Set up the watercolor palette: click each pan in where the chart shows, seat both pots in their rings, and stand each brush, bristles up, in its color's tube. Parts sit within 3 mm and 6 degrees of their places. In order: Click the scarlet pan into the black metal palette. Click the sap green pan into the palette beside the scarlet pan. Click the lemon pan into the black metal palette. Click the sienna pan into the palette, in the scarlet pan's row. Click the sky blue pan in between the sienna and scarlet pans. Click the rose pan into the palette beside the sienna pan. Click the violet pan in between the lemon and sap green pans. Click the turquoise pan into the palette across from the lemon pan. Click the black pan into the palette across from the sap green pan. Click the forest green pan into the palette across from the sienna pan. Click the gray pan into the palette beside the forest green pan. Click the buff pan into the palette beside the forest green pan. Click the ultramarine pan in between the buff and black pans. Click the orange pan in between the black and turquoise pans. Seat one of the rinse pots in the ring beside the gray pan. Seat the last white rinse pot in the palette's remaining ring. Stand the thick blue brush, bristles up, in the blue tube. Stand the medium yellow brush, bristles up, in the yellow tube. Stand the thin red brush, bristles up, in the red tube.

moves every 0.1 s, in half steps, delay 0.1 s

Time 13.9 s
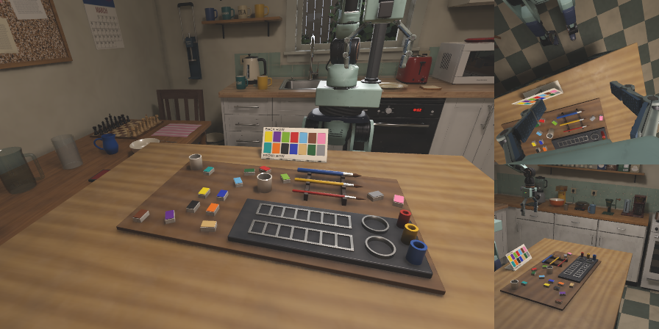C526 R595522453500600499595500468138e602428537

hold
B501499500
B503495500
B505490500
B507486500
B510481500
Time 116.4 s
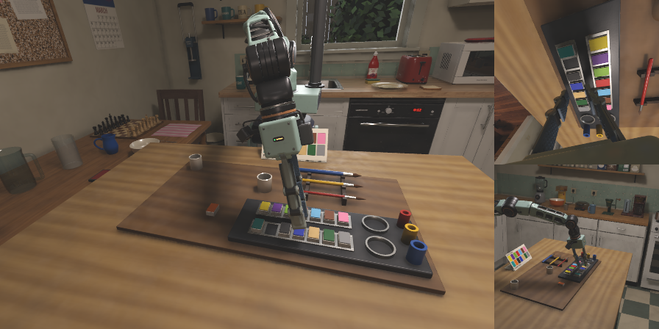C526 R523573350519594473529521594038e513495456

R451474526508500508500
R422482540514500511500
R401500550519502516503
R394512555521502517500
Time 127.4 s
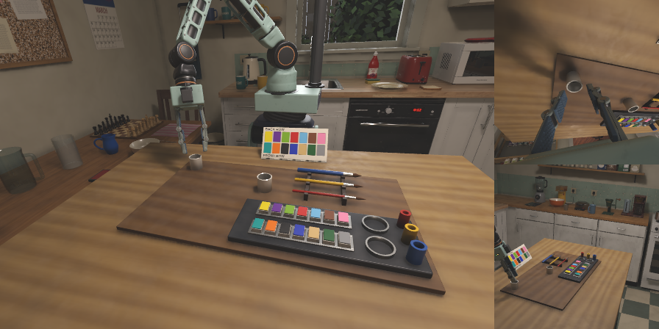C526 R456572435509591459598500520049e479450522

R498528498
R500538498
R500544500
R500528502
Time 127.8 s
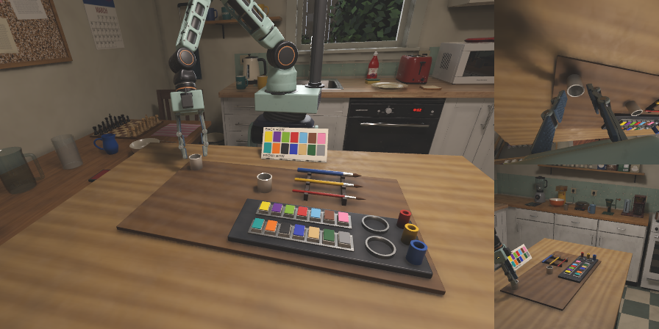C526 R456577434509591459598500520049e476453521

R500510500500500500460
R500500500500500500460
R500500500500500500460
R500500500500500500460
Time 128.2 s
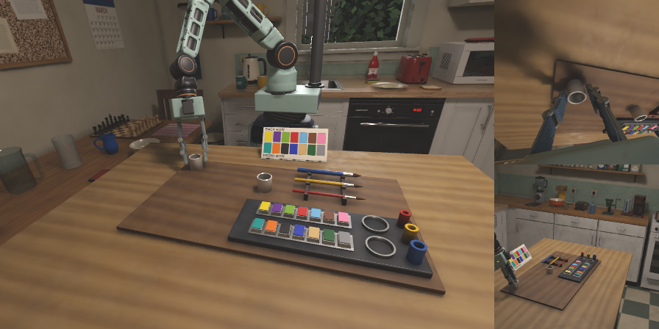C526 R456581434509591459598500520043e474455520

R500500500500500500490
R500500500500500500490
R502494500500500500490
R505466497
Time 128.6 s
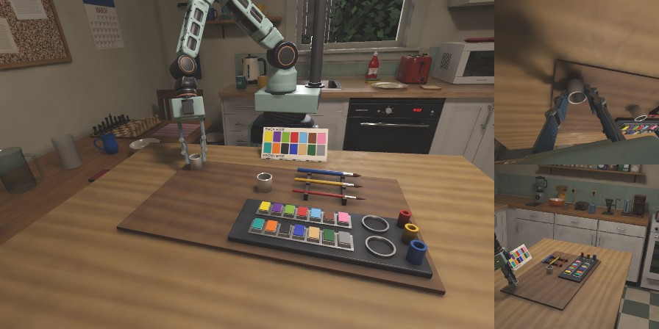C526 R456581434509591459598500520039e474455520

R513438487
R537430463
R563446438
R580472423
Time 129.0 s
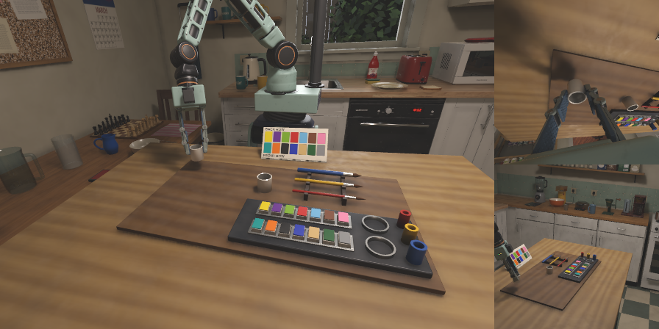C526 R460570431509591459598500520039e481449520

R585492418
R588500417
R588502417500498502500
R590502415
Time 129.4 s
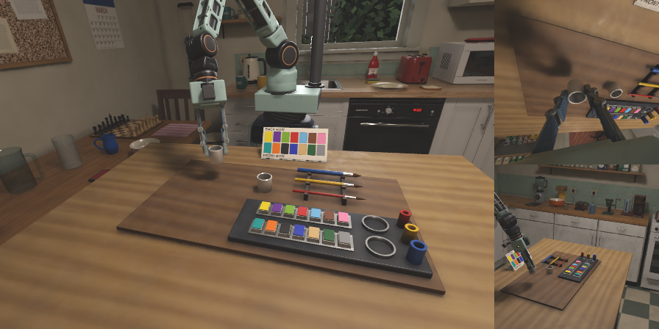C526 R478566414509591459598499520039e490447507

R588502417
R588504417
R588504415
R588502417
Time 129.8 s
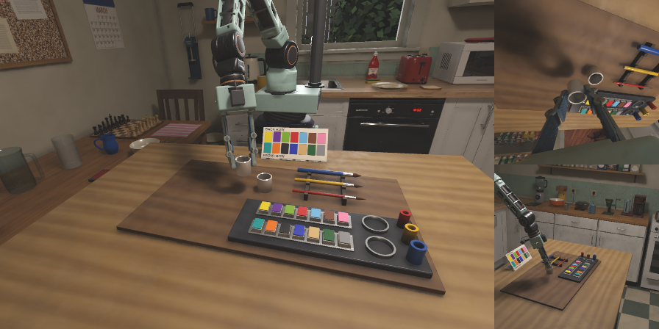C526 R498567395509591459598500521039e501449492

R587502419
R587504419
R588502415498498500500
R590502415
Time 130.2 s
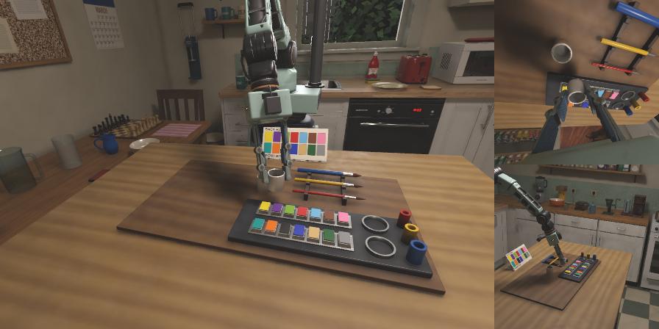C526 R517568377509591459598500521039e513455479

R588502417
R588502415
R588504417
R588506417
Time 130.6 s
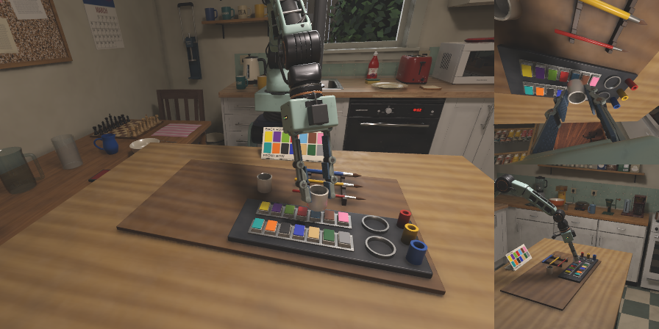C526 R537568359509591460598500522039e525467466

R585506418498500502500
R570514433
R550518450
R525512471
